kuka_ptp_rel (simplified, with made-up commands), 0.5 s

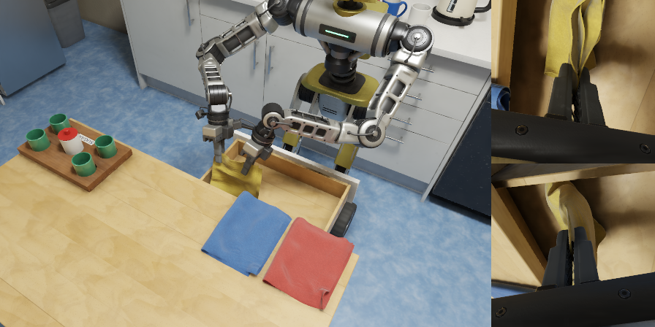R joints 42 43 -49 101 -125 77 130, 497 -185 815, 32 22 -92, -95 -2 -33, 4. L joints 50 -1 -60 79 32 -85 -31, 497 -85 815, 32 -21 -92, -94 -1 -33, 5. Torso joints 378. Base. Camera 1186 333 1691, -59 -36 -72, -53 85 1

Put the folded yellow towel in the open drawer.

R: PTP_REL {A1 -8.61, A2 2.93, A3 -1.44, A4 3.84, A5 -4.04, A6 -6.03, A7 2.30}
R: GRIP(0.0)
L: PTP_REL {A1 -7.26, A2 2.24, A3 -3.60, A4 4.00, A5 -3.60, A6 3.14, A7 3.25}
L: GRIP(0.0)
